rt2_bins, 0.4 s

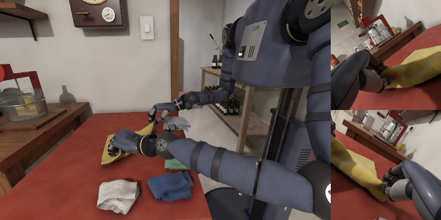R 469 -122 844, 51 9 -85, 86 -8 51, 0, tips 15 48 121, 22 60 126, 4 50 123, -12 50 122, -28 52 110. L 577 84 840, 52 -35 -78, -72 32 -62, 0, tips 16 -42 123, 20 -56 126, 4 -54 124, -13 -49 122, -28 -52 110. Base. Camera 417 548 1161, -1 -94 -35, -100 2 -3

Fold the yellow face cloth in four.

0 127 128 128 128 128 126 255 128 128 128 128 128 128 128 128 128 128 128 128 128 128 128 128 128 128 128 128 128 255 128 128 128 128 128 128 128 128 128 128 128 128 128 128 128 128 128 128
